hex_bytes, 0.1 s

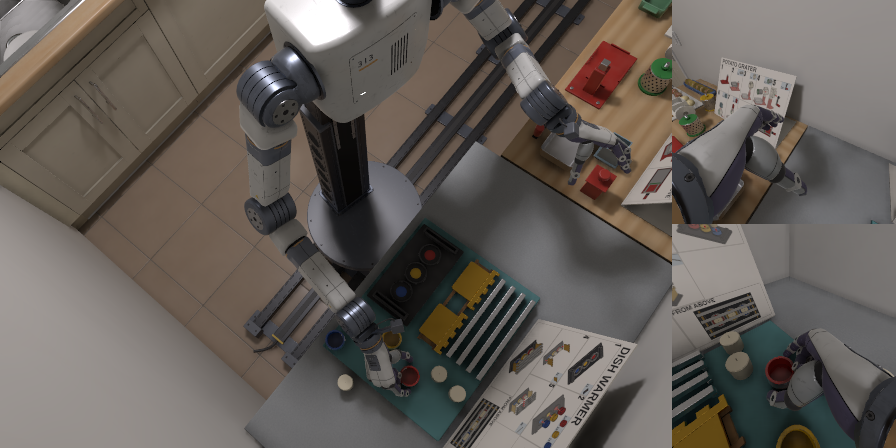R 54 1390 104, 60 79 -7, -11 0 -99, 41, tips 15 8 124, 15 84 125, 6 44 74, -10 40 66, -21 39 60. L 488 1161 519, 20 78 -59, -98 11 -18, 96, tips 15 12 123, 21 -106 124, 4 -106 125, -13 -107 122, -28 -104 102. Base. Camera 1421, -8 94 34, 100 9 0

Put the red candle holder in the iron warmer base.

800800800800800800A998008268008007D9800800800800800800800800800800800800800800800800000800800800800800800800800800800800800800800800800800800
